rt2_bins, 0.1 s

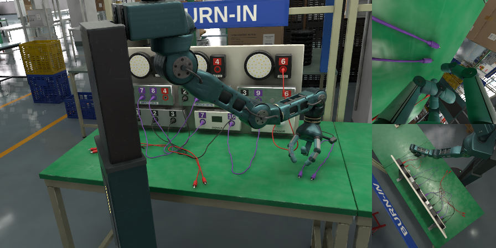R 521 -49 53, -58 -40 -71, -58 -40 71, 37, tips 0 30 106, 22 13 152, -22 13 152. Base. Camera -232 -895 676, 32 87 -39, 93 -37 -7

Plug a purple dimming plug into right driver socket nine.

0 128 128 125 128 128 131 191 128 128 128 128 128 128 128 128 128 128 128 128
